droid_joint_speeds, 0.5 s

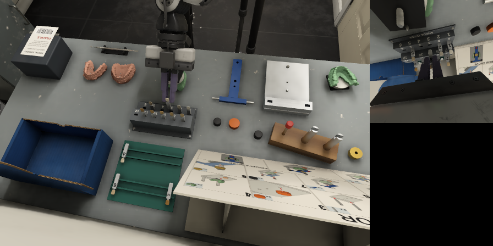R joints -36 108 105 135 136 70 75, 694 -193 74, 70 -15 -70, 19 98 -2, 8. Torso joints 647. Base. Camera 1018 -112 609, -42 -7 -90, 2 100 -9

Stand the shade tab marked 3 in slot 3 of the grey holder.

[0.02, -0.01, 0.04, -0.01, 0.03, -0.01, 0.02, 1.00, 0.000, 0.000, 0.000, 0.000]
